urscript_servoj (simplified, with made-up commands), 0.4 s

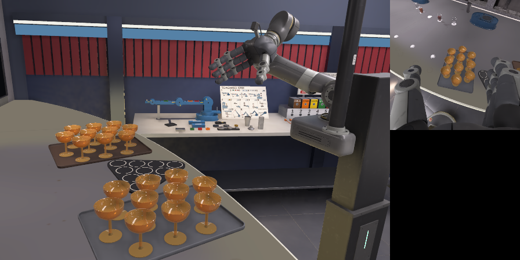R joints -11 78 128 132 109 -84 -15, 55 520 461, -19 80 -57, 97 23 0, 152, tips 0 -92 176, 30 90 178, 0 90 178, -30 90 178. Torso joints 935. Base. Camera -777 1115 575, 84 -45 -29, -46 -88 3
servoj([-0.1997, 1.3585, 2.2307, 2.2966, 1.8963, -1.4682, -0.2703])
rq_move(0)
set_thumb([0.000, -0.092, 0.176])
set_index([0.030, 0.090, 0.178])
set_middle([0.000, 0.090, 0.178])
set_ring([-0.030, 0.090, 0.178])
set_torso([0.935])
set_base([0.000, 0.000, 0.0000])

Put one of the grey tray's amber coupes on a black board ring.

servoj([-0.1963, 1.3640, 2.2243, 2.3049, 1.8871, -1.4634, -0.2690])
set_torso([0.900])
set_base([0.000, 0.000, -0.0001])
